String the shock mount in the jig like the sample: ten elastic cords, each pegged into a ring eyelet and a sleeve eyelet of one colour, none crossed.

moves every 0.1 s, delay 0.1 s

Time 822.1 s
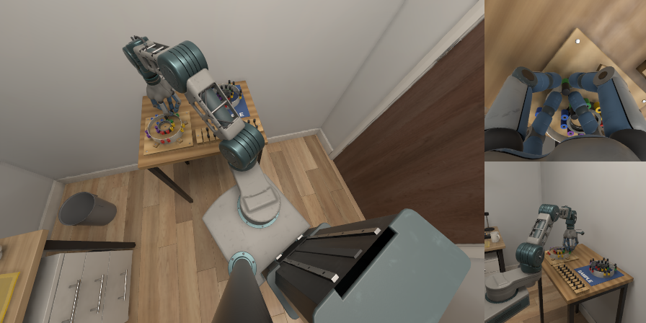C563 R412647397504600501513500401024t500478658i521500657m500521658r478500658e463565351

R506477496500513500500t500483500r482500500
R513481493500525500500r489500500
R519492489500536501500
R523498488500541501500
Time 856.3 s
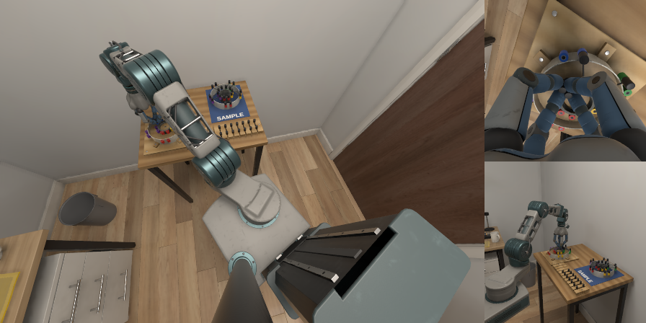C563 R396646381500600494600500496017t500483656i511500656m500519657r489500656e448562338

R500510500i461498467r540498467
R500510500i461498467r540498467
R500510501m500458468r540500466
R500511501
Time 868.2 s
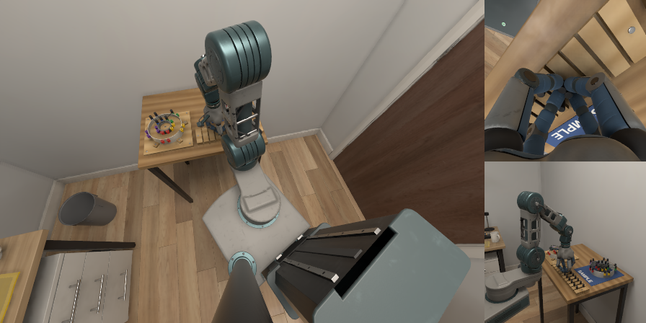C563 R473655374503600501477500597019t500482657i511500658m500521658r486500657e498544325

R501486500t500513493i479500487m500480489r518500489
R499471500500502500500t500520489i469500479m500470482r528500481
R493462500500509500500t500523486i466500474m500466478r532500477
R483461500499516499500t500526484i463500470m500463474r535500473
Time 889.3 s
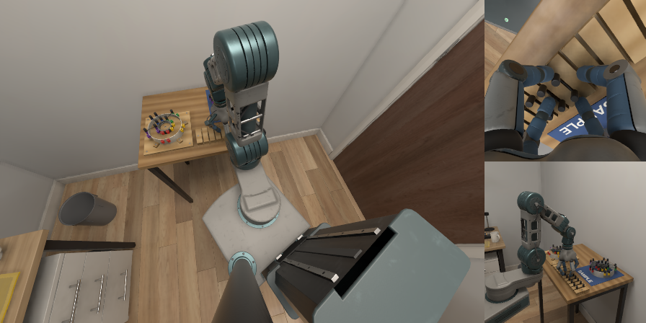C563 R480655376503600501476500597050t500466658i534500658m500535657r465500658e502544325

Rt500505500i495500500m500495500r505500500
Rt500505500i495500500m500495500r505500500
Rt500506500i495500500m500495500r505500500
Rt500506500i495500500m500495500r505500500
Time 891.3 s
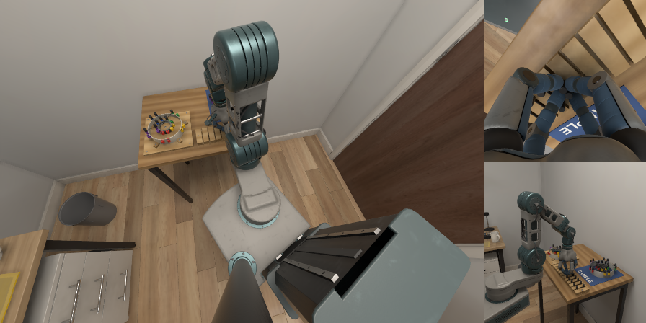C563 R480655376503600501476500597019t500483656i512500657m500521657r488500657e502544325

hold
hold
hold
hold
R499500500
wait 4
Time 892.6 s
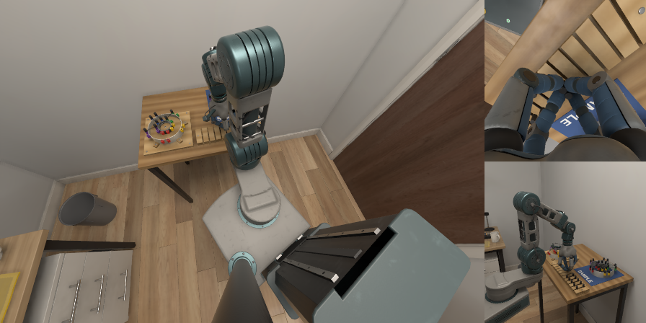C563 R479645375503600501480499598017t500483656i511500656m500519656r489500656e504544318

R467471497499509500500
R455485496500510500500
R448495495500510500500
R447498494500510500500
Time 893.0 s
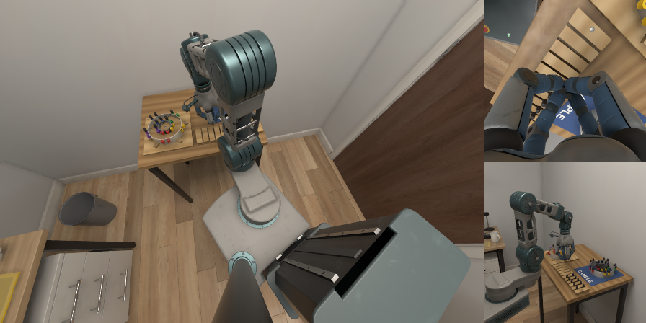C563 R464636374503600501492500600017t500483656i511500656m500519656r489500656e500544317

R448500494500510501500
R448501495500510501500
R448500495500510501500
R448500495500509501500
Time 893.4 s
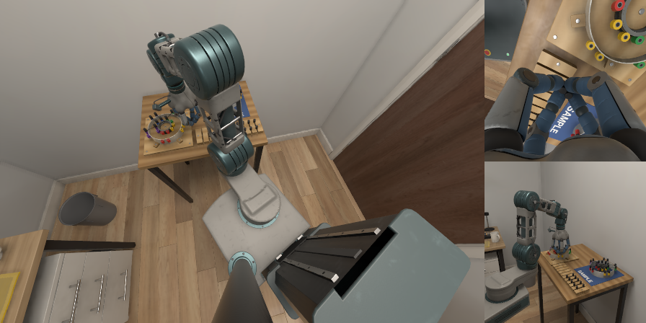C563 R439636371503600500509500600017t500483656i511500656m500519656r489500656e482544322

R448500494500509501500
R448500494501510501500
R448500495501510501500
R450500495500509501500
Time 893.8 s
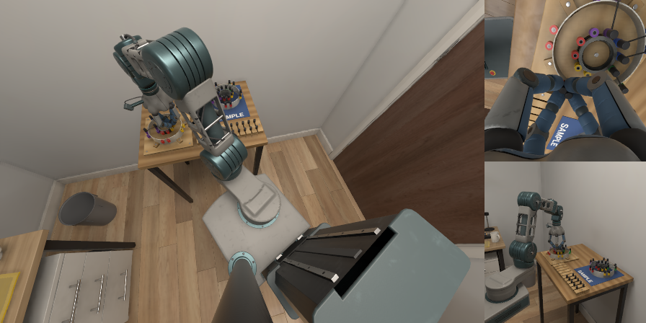C563 R419636369503600500522500598017t500483656i511500656m500519656r489500656e471547325

R456503496500508501500
R464507496500507501500
R477514497501505501500
R489518499501503501500i460499466r540499466
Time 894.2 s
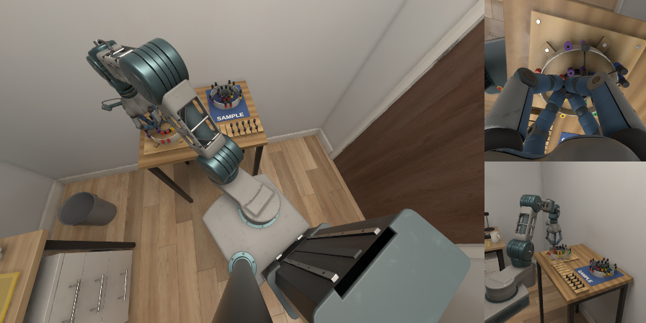C563 R400640367503600499534500594017t500483656i511500656m500519656r489500656e455553327

R497513500
Ri460499466r540499466
Ri460499466r540499466
Ri460499466r540499466
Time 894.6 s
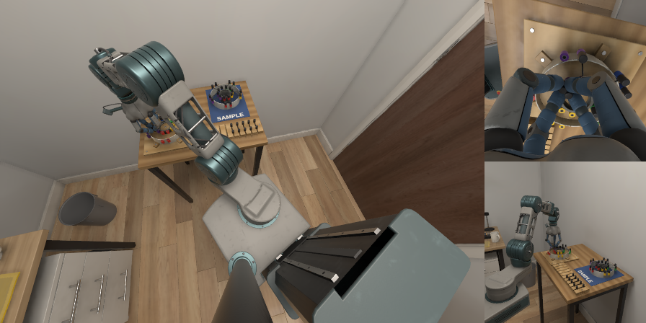C563 R399643367502600500535500594017t500483656i511500656m500519656r489500656e454554328

Ri460499466r540499466
R501501501i460499466r540499466
R502503502i460499466r540499466
R502504502i460498466r540498466
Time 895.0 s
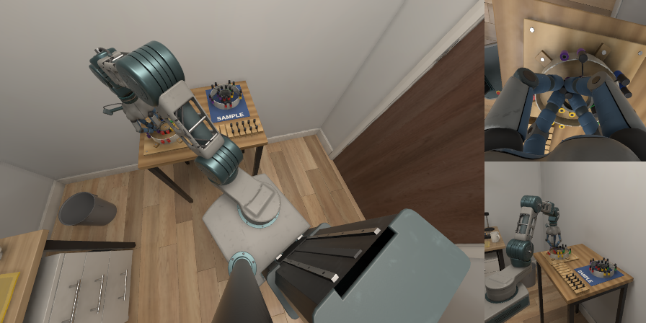C563 R400644367502600500535500594017t500483656i511500656m500519656r489500656e454554328

R501505501i460498466r540498466
R500505500i460498466r540498466
R500505500i460498466r540498466
R500505501i460498466r540498466
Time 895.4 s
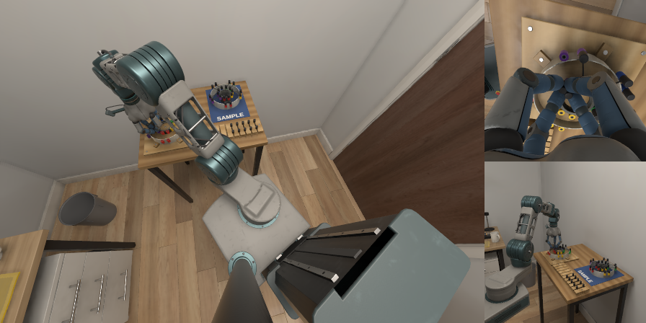C563 R400645367502600500535500594017t500483656i511500656m500519656r489500656e453554329

Ri460498466r540498466
Ri460498466r540498466
Ri460498466r540498466
Ri460498466r540498466
R500504500i460498466r540498466
R500506500i460498466r540498466
R500507501i460498466r540498466
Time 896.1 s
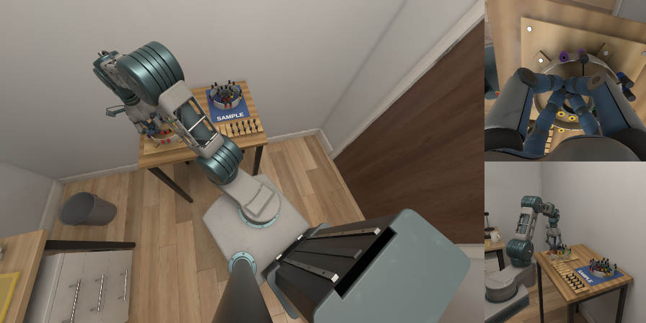C563 R400646367502600500535500594017t500483656i511500656m500519656r489500656e453554329

R500509501i460498466r540498466
R500510501i460498466r540498466
R500512501i461498466r539498466
R500510500i461498466r539498466
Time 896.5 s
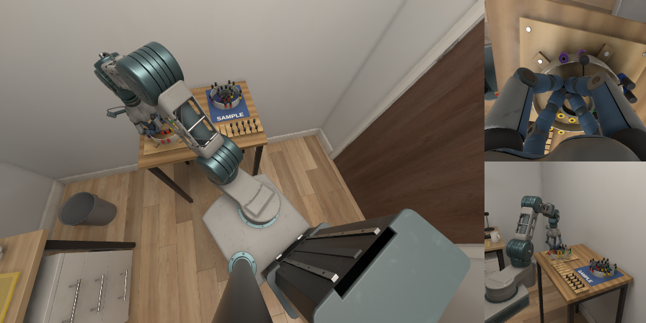C563 R399647368501600500535500594017t500483656i511500656m500519656r489500656e453555329

hold
hold
R501505501t500526484i463500470m500462473r537500470
R501501501t500521488i469500477m500469480r531500477
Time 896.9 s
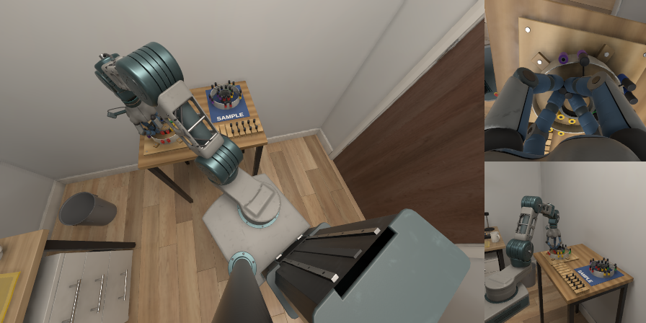C563 R399647368501600500535499594017t500483656i511500656m500519656r489500656e452555329

R501500501t500515492i476500485m500477487r524500485
Rt500510495i483500490m500484492r517500490
Rt500508497i487500493m500487494r513500493
Rt500507497i489500494m500490495r511500494
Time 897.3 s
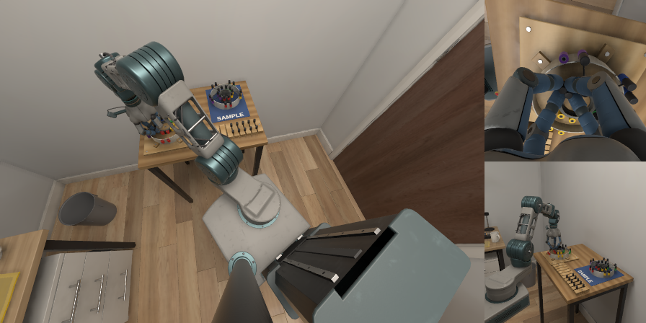C563 R400647367502600500535500594019t500482656i512500657m500520657r488500657e453554329

Rt500506498i491500495m500492496r509500495
R500500500t500504498i493500496m500494497r507500496
R500497500t500504499i494500497r506500497
R500494500m500495498
R500490500t500503499i494500497r506500497
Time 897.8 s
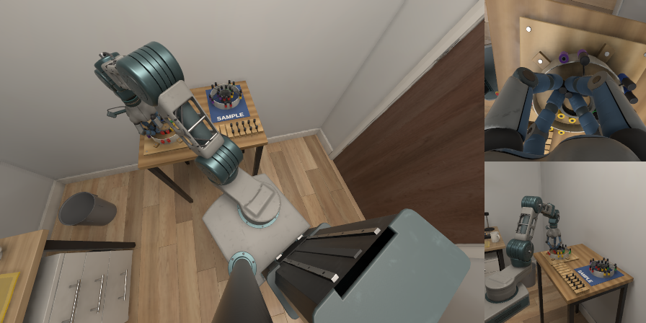C563 R400647367502600499535500594020t500482657i513500657m500521657r487500657e453554329

R500489500i495500497m500495498r505500497
R500491500
R499494500i495500498m500498500r505500498
hold
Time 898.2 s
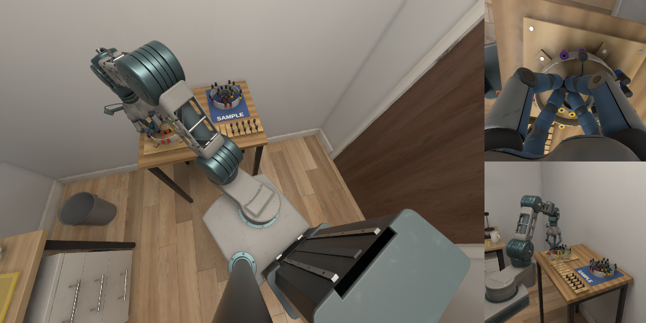C563 R400643367501600500535500594016t500482657i513500657m500517655r487500657e454553328

Rm500501500
hold
hold
R495499498500498500500t500504498i492500496m500498499r508500496
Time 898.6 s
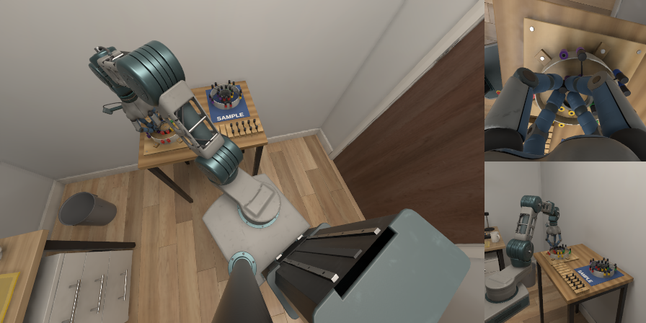C563 R400642367502600500535500594016t500482657i513500657m500517655r487500657e454553328

R490499495500495500500t500510495i483500490m500489494r516500490
R485500493500489500500t500517491i474500483m500479488r526500483
R483500493500484500500t500518490i472500480m500479487r528500481
R484503494500484500500i472500480m500485490
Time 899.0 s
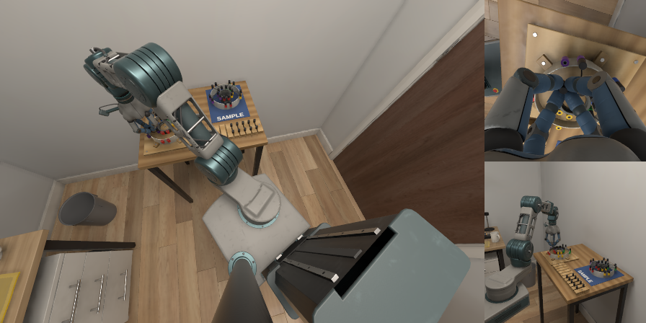C563 R396642366502600500527500596008t500483656i512500657m500510652r488500657e452555328

R487506495500487501500i472500481m500487492
R493505497500493501500
hold
hold
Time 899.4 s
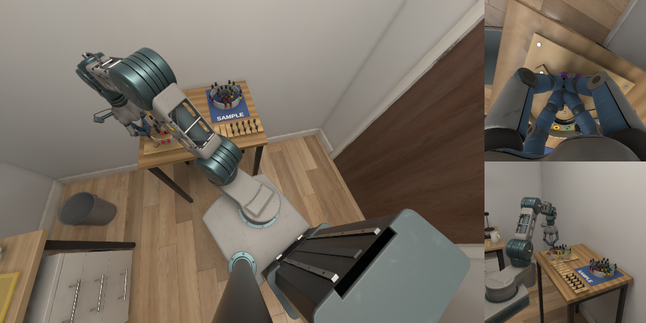C563 R391644363501600500508500600006t500483656i512500656m500508651r488500657e448557328

R499501500
R499503500
R499504500
R500505500
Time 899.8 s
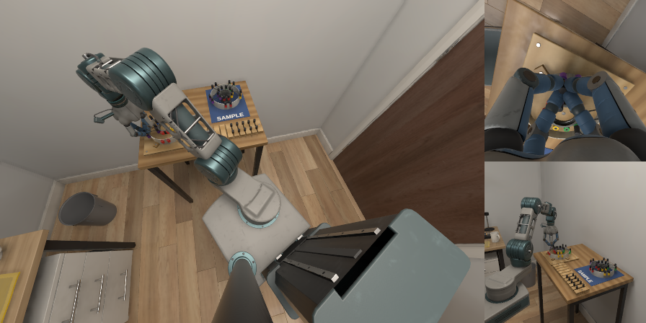C563 R390644364501600500508500600006t500483656i512500656m500508651r488500657e448557328

R500505500500499500500m500486490
R500505500
R500505500
hold
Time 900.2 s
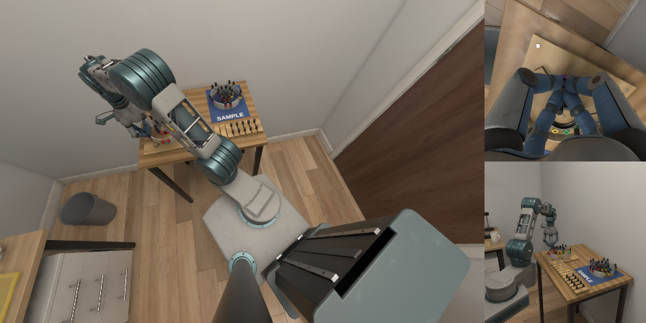C563 R390646363501600500507500600006t500483656i511500656m500508651r488500656e448557328

hold
R500505501t500521488i468500477m500482487r532500477
R500508501t500526483i461500468m500474480r539500468
R500509501t500527482i460500467m500473479r540500467
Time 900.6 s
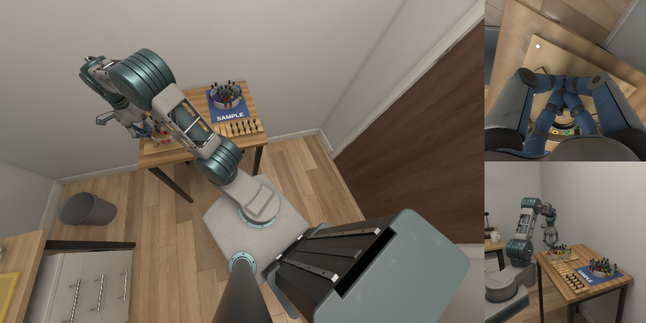C563 R390647363501600500507500600006t500483656i511500656m500508651r488500656e448557328

R500511501i460500466m500474478r540500466
R500513501
R499513501
hold
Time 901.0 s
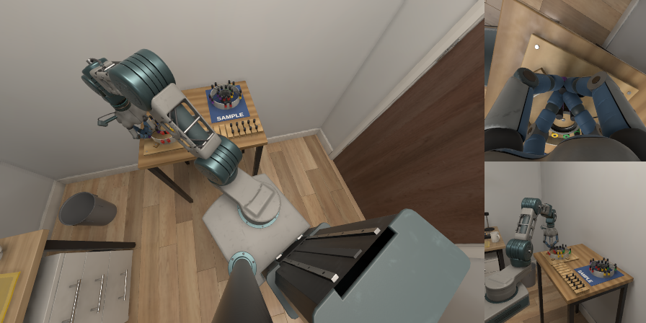C563 R390648364501600500507500600005t500483656i511500656m500507651r489500656e447558329

hold
R500505500t500525484i464500470m500477482r536500471
R500500500t500514492i480500486m500489494r520500486
R500499499t500501499i501500498m500506504r499500498
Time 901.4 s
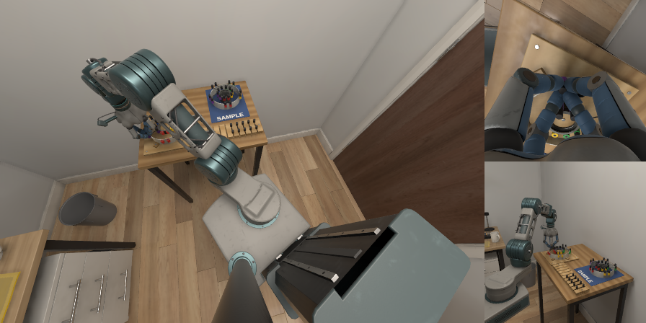C563 R390648363501600500507500600006t500483656i511500656m500508651r489500656e447558328

R500499498t500497501i509500501m500512506r491500501
R500499497t500497502i509500502m500514507r491500502
R500499497t500497502i509500502m500512505r491500502
Rt500499501i503500501m500508503r497500501
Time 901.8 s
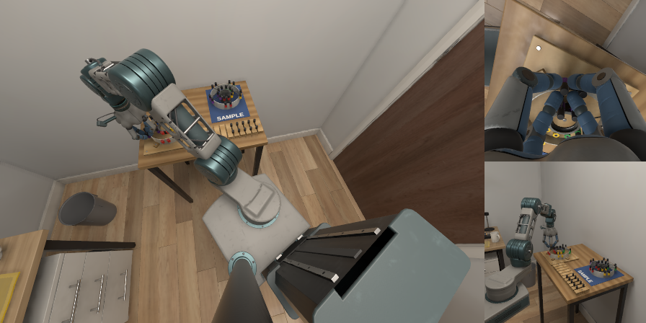C563 R390648362501600500508500600020t500480657i519500657m500519657r481500657e448557328

hold
R500500500i499500500r501500500
Rm500501501r501500500
R501497500t500494500i505500500m500506500r495500500
R506485501t500482500i517500500m500520499r483500500
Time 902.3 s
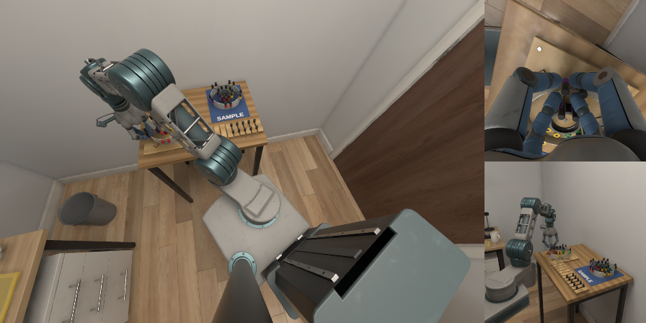C563 R390648362501600500508500600025t500480658i521500658m500524659r479500658e448557327

R515474503500499500500i517500500m500516499r483500500
R531480505500497500500m500509499
R546493507500495499500m500501499
R553501509500495499500
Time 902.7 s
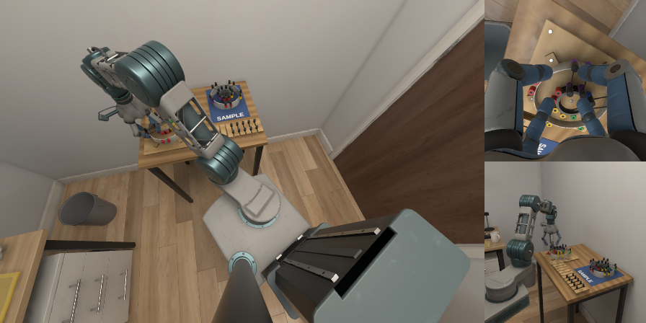C563 R400640364501600500504500600058t500462658i538500658m500539658r463500658e455553326

R554502509499495499500
R554501508499495499500e538490500
R554501508500495499500
R554502508500495499500
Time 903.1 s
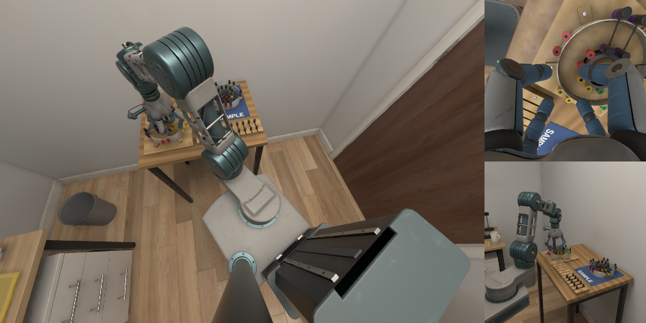C563 R423641367502600500497500600058t500462658i539500658m500538657r461500658e471547325

R553502508500496499500
R554502509500496499500
R554501508499495499500
R553501508499495499500
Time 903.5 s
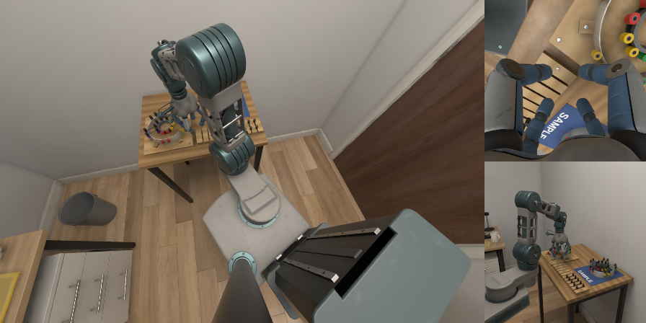C563 R450641371502600500489500599058t500462658i539500658m500538657r461500658e490544322

R553502508500495499500
R554502508500495499500
R553502508500495499500
R549506508500496499500
